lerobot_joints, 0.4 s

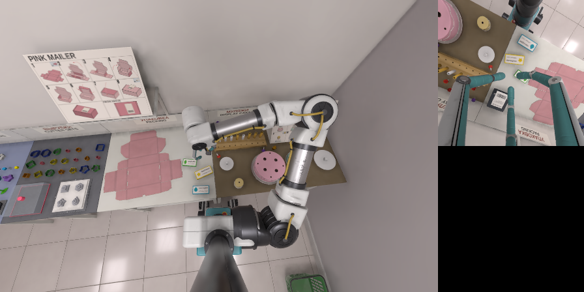R joints 127 18 -94 124 123 -77 11, 356 70 359, 0 0 -100, 0 100 0, 28, tips 0 -21 200, 18 10 200, -18 10 200. Torso joints 401. Base. Camera 50 -6 1104, 42 -1 -91, -3 -100 0
{"j1.pos": 127.3, "j2.pos": 17.9, "j3.pos": -94.4, "j4.pos": 124.2, "j5.pos": 123.2, "j6.pos": -77.4, "j7.pos": 11.2, "grip.pos": 16, "thumb_x.pos": 0.0, "thumb_y.pos": -20.7, "thumb_z.pos": 199.7, "index_x.pos": 17.8, "index_y.pos": 10.0, "index_z.pos": 199.8, "middle_x.pos": -18.1, "middle_y.pos": 10.2, "middle_z.pos": 199.8, "t1.pos": 401.2, "forward.pos": 0.0, "left.pos": 0.0, "turn_left.pos": 0.0}

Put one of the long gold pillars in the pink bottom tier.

{"j1.pos": 126.0, "j2.pos": 22.1, "j3.pos": -97.8, "j4.pos": 125.4, "j5.pos": 114.6, "j6.pos": -71.6, "j7.pos": 7.5, "grip.pos": 16, "thumb_x.pos": 0.0, "thumb_y.pos": -20.3, "thumb_z.pos": 199.8, "index_x.pos": 17.8, "index_y.pos": 9.9, "index_z.pos": 199.4, "middle_x.pos": -18.1, "middle_y.pos": 10.2, "middle_z.pos": 199.3, "t1.pos": 400.6, "forward.pos": 0.1, "left.pos": 0.1, "turn_left.pos": 0.0}
